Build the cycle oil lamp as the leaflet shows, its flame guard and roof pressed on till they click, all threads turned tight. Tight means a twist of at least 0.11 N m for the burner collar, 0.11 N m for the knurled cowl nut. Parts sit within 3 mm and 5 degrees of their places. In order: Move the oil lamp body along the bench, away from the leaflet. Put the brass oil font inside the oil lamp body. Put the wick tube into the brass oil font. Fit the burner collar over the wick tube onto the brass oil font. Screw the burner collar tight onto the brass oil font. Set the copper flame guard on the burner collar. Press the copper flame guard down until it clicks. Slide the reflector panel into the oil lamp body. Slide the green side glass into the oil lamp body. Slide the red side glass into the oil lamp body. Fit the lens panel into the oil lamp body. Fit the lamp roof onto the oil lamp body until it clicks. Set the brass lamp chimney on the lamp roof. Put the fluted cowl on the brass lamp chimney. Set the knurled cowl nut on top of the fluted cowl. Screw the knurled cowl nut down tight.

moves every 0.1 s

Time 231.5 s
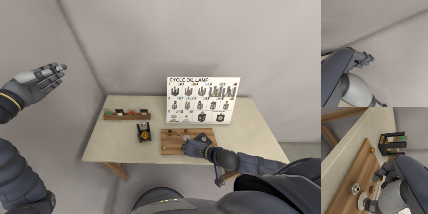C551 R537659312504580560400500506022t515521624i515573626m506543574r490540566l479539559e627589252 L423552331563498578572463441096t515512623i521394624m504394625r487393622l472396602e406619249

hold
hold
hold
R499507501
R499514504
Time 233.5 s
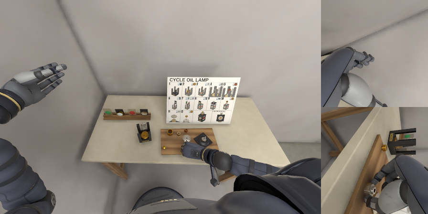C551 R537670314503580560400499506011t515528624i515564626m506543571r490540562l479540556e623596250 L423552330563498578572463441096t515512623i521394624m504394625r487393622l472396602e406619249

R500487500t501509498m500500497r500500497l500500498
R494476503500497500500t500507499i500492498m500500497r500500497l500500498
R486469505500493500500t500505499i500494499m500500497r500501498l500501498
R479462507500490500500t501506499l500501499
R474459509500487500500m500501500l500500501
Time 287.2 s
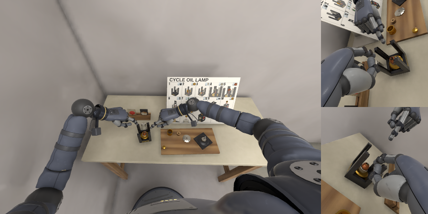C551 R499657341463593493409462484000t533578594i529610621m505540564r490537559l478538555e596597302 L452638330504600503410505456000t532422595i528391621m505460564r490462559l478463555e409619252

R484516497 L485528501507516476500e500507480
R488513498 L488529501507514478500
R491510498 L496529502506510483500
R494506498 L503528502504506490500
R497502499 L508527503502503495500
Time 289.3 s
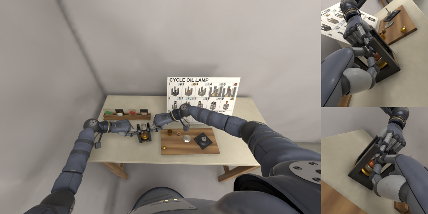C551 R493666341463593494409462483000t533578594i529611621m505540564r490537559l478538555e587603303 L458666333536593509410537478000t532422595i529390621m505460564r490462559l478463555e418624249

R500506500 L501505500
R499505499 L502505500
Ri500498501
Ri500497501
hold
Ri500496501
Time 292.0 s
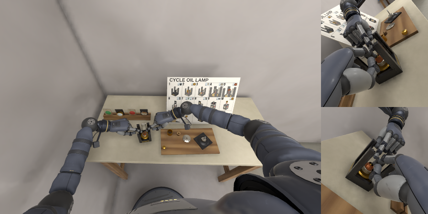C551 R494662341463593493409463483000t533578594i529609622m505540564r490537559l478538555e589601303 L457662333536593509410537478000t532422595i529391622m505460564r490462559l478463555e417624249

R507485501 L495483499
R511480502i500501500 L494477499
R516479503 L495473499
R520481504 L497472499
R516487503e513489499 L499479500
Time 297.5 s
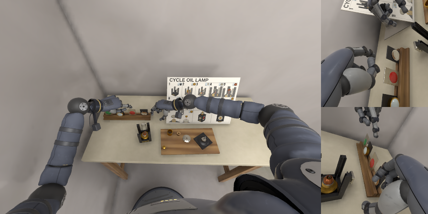C551 R493646354462592492417470547025t515517624i515571626m506543574r490540566l479539560e597586309 L442634355496593537416516449000t532422595i529390621m505460564r490462559l478463555e411619254

R488496511493519502500t500509500i500494500e494493508 L489488527508486512500
R489497510493518502500t500510500i500495500e493513497 L489490526507487512500
R488498512492521502500t500500499i500497499e490529489 L487489529507485514500
R487499514491525503500t501504499i501491498m500500498r500500499l500500499 L486488532507483515500
R486499517491527505500t500504500i500499500m500501500r500500501l501500500 L488491530506485515500
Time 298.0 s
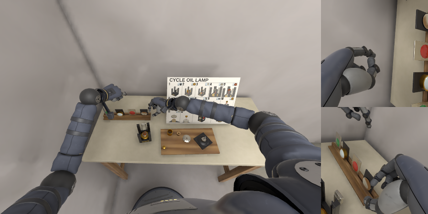C551 R485645360455589495445477580011t515526624i516561625m506543573r490540565l478539559e592594307 L434627372461582543431505428000t532422595i529390621m505460564r490462559l478463555e417617263

R486499517492527506500t500503501r500500501 L490493525505487512500e505490519
R486500516492526506500t499503501m500500501 L493495517504491508500e497490514
R486500514492526507500t500503499i500497499r500500499 L494497510502495506500e496493508
R486501513493525506500t500502500i499500500r499500500
R488503512494522505500i500501500r499500500
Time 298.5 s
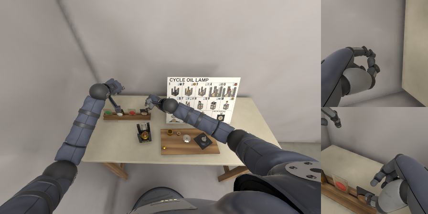C551 R477644369444583506490486599007t515530624i515562625m506543574r490540566l479539560e577612298 L430625378447574540439500420000t532422595i529390621m505460564r490462559l478463555e418613270

R492506508496515504500r500500501
R495508503498507502500
R498506501499503500500
R499502500
R500500500500500500500 L500500500
R500500500r500500499
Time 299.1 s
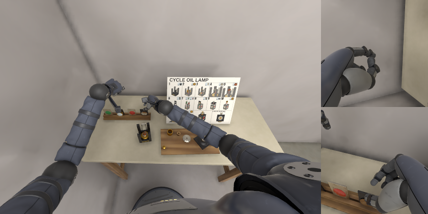C551 R475647370443582509501490599008t515530625i516563625m506543574r490540567l479539560e569616295 L430625378447575541439500421000t532422595i529390621m505460564r490462559l478463555e417613269

R500501500
R498505500
R496510501
R495513501
R496514500
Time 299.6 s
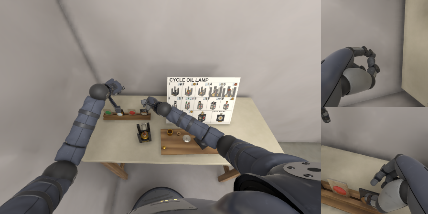C551 R474651371443582509501490599008t515530625i516563625m506543574r490540566l479539560e567617295 L430625378447575541439500421000t532422595i529390621m505460564r490462559l478463555e417613269

R498513500e499501499
R501511500
R501506500
R500502500500499500500
hold
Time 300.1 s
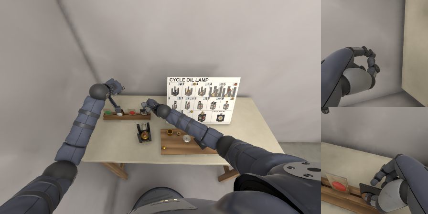C551 R473655371443581509500490599008t515530625i516563625m506543574r490540566l479539560e567617295 L430625378447575541439500421000t532422595i529390621m505460564r490462559l478463555e417613269

Rt500506499i500497500
Ri500496500
Rt500505500i500496500
Rt500503500i500496500
Rt500503500i501496500
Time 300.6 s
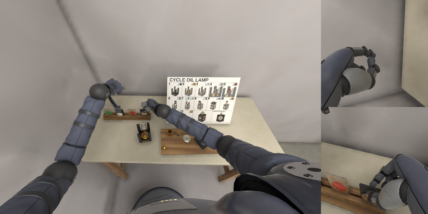C551 R473655371443582509500490599000t515537624i516558625m506543574r490540566l479539560e567617295 L430625378447575541439500421000t532422595i529390621m505460564r490462559l478463555e417613269

Rt500504500i501496500
Rt500504500i501496500
Rt500504500i500495500
Rt500503499i500496499
Rt501507497i501492496m500500497r500500498l500500498
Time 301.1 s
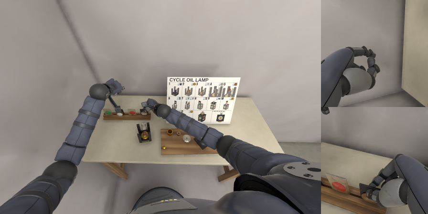C551 R473655371443581509500489599000t515539625i516555626m506543574r490540566l479539560e567617295 L430625378447575541439500421000t532422595i529390621m505460564r490462559l478463555e417613270

R500500499t501511495i502489495r500500497
R500494499i502490496m500500497r500500497l501500497
R500486500t501511496m500500497r500500497
R500478500m500500497r500500497l501500498
R500472498m500500497r500500497l500500498
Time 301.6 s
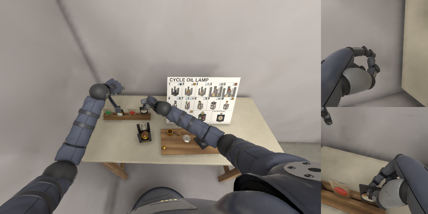C551 R473648371443581509500489599000t515540624i517554625m506544569r490540561l479539556e568616296 L430625378447575541439500421000t532422595i529390621m505460564r490462559l478463555e417613269

R501466494500499501500
R502461489500498502500t501510497m500500497r500501497l500500498e512492506
R503456484499497503500e515490507
R504456477499496503500i501489496m500500497r500501498l500501498e517491505
R505470465499493505500
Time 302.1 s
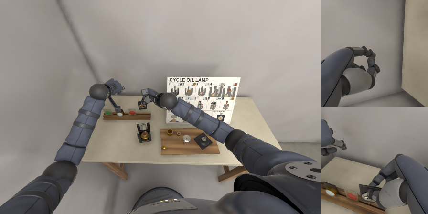C551 R475626361439579505496490599000t515540624i516554625m506544565r490541558l479540553e575612298 L430625378447575541439500421000t532422595i529390621m505460564r490462559l478463555e417613269

R506486456499491506500m500501498r499501498l500501498
R507499455498491506500
R507507462498492506500
R504512477499495504500t502511496i502490496r500502499l500501499
R501513490
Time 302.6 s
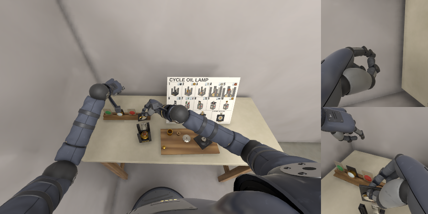C551 R478627342432573496484491598000t515540624i516554625m506545563r490543556l478541551e586614289 L430625378447575541439500421000t532422595i529390621m505460564r490462559l478463555e417613270

R499509497
hold
R500500501500499500500
hold
R501500500
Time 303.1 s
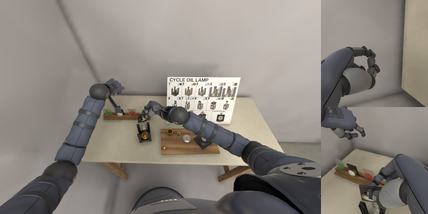C551 R478629342432573495483491598000t515540624i517554625m506545563r490543555l478542550e587615288 L430625378447575541439500421000t532422595i529390621m505460564r490462559l478463555e417613269

R500500499499501500500
R499501499498504500500
R500502499497506499500
R500502499495509499500e491506496
R500503499494510499500
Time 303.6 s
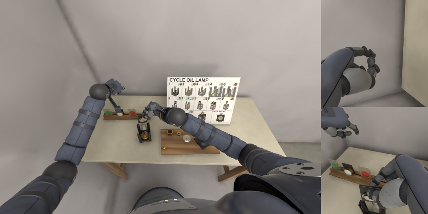C551 R478630342432573498494498600000t515540624i517554625m506545563r490543555l478542550e584617286 L430625378447575541439500421000t532422595i529390621m505460564r490462559l478463555e417613269

R500506498496507499500
R501509499498503499500
R501508500500501498500
R500505500500500497500t503510497
R498504499501500495500
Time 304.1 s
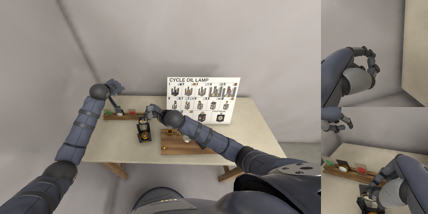C551 R478634342435576499498500600000t515540624i517554625m506545563r490543555l478542550e582619284 L430625378447575541439500421000t532422595i529390621m505460564r490462559l478463555e417613269

R496504499501500494500
R496502500501500496500
R498500500
hold
hold
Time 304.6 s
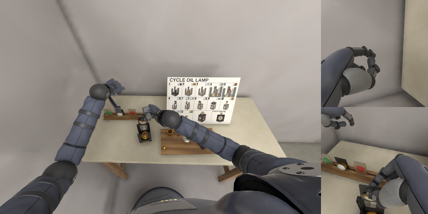C551 R477635341439579500498499600000t515540624i517554625m506545563r490543555l478542550e579619286 L430625378447575541439500421000t532422595i529390621m505460564r490462559l478463555e417613269

hold
R498503499500500496500
R496508499500499493500
R496516500500499494500
R497524500
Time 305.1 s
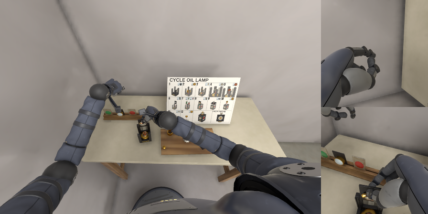C551 R476640341445583499497499600000t515540624i517554625m506545563r490543555l478542550e577620286 L430625378447575541439500421000t532422595i529390621m505460564r490462559l478463555e418613269

R499528499500500499500
R500527499e501503494
R500521499
R501515499
hold
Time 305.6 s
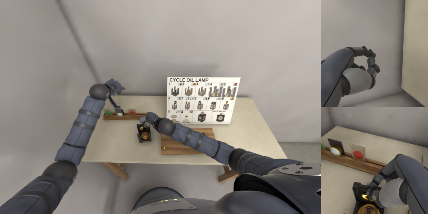C551 R476652341445584499497499600000t515541624i517555625m506545563r490543555l478542550e576621283 L430625378447575541439500421000t532422595i529390621m505460564r490462559l478463555e417613269

R500501499
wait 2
Lt500502502i499500500
Lt499516515i496501501m500499501
Lt493547531i491502502m501498505r500500502l500500501
Lt488573527i491504503m501499506r500499505l501499502
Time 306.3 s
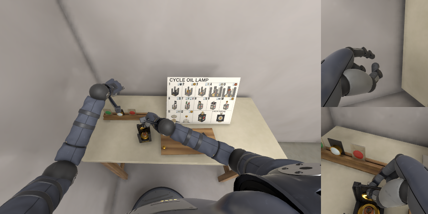C551 R476652341445584499497499600000t515541624i517555625m506545563r490543555l478542550e576622283 L430625378447575541439500421000t531440612i524391622m506459566r490462559l478463555e417613269

R500500500 Lt486568512i492504502m501498507l501499503
Lt489544499i495503501m500498505l501500502
Lt494521495i497501500m500498504r500499502
Lm500499502l500500501
Lt499504499
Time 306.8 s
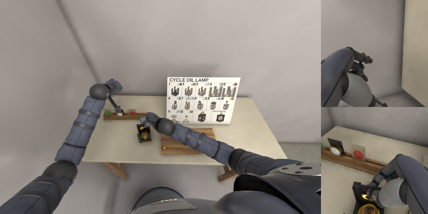C551 R476652341445584499497499600000t515541624i517555625m506545563r490543555l478542550e576622283 L430625378447575541439500421069t516510623i515396624m506457574r490461565l479462558e417613269

Rt501505498i500494498 Lr500499501
Rt500501500i500501500 Ll500499501
Rt500499500i500502500
Rt500497500i500503500
Rt501496500i500503500
Rt500493500i499505500m500500502r500499502l500499501
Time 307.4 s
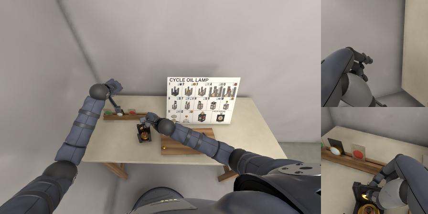C551 R476652341445584499497499600000t515537624i516558625m506545563r490543555l478542550e576622283 L430625378447575541439500421071t515512623i515396624m506456574r490460566l478461559e417613269

Rm500499505r500498506l501498505
Rm500499503r500499504l500499504
Rm500499506r500497504l501498504
Rt500499500m500500505r500498504l501499504
Rm500500505l501500504
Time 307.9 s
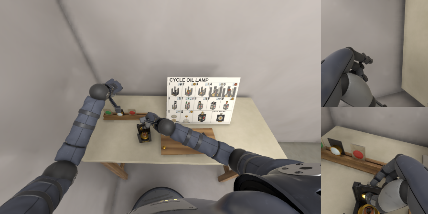C551 R476652341445584499497499600006t515532624i516562625m507543571r490539562l479539556e576622283 L430625378447575541439500421071t515512623i515396624m506456574r490460566l478461559e417613269

Rr500500502
R500497500m500500502r500500502l500500502
R500491500
R499484504r500501501 L499501499501498500500t500487501i500508501
R498477511r500501501 L496504498501495500500t500483501i500512501
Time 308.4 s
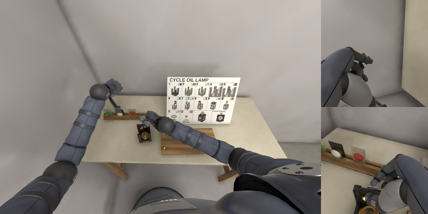C551 R475648342445584500498499600006t515531624i516562625m507543574r490540565l479539560e576621284 L430626378447574540440501420066t515509624i515399625m506456574r490460566l478461559e418613269

R496476523501501500500 L492510497502489500500t500486501i500510500e503504496
R494481536503501501500 L487516495503482500500t500487500i500506499e500504495
R492486545504501501500 L482522492504476500500t500487500i500508499e499503495
R492490548504501501500 L480527491504473500500t500488500i500511500e501503497
R493492546503502502500 L481528492504474500500t500489500i500511500e506503500
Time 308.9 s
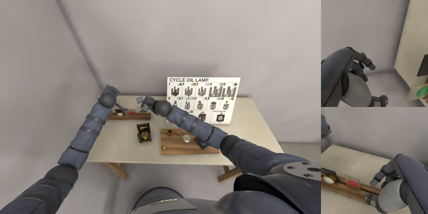C551 R472639362444583505499494600006t515531624i516562625m507543574r490540566l479539560e569616296 L422635374435573523473506404033t515485624i515417625m506456574r490460566l478461559e418615267

R493495542503502502500 L483527493505476500500t500491500i500512500e513504501
R495497533503501501500 L487523494504482501500t500492500i500512500
R497498522 L492517497502490501500t500491500i500513500
R498499511501501500500 L496511498500496500500t500496499i500506499
R499499503501501500500 L499505499t502479494i503521493m500500497r500500498l501500498
